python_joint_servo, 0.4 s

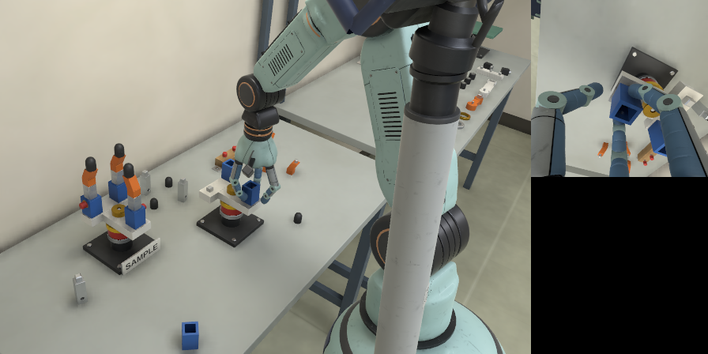R joints 13 11 123 1 39 -9, 355 -96 936, -3 -2 -100, 100 -9 -2, 37, tips 0 -32 147, 20 10 150, -22 12 151. Torso joints 253. Base. Camera -135 672 1609, 43 -70 -57, -81 -58 11
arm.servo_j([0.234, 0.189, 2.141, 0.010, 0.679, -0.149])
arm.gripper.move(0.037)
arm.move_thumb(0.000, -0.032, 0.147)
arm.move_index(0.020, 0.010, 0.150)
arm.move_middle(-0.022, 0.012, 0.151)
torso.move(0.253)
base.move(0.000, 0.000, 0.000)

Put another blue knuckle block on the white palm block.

arm.servo_j([0.236, 0.176, 2.136, 0.013, 0.697, -0.154])
arm.gripper.move(0.044)
arm.move_thumb(0.000, -0.037, 0.147)
arm.move_index(0.024, 0.012, 0.149)
arm.move_middle(-0.025, 0.014, 0.151)
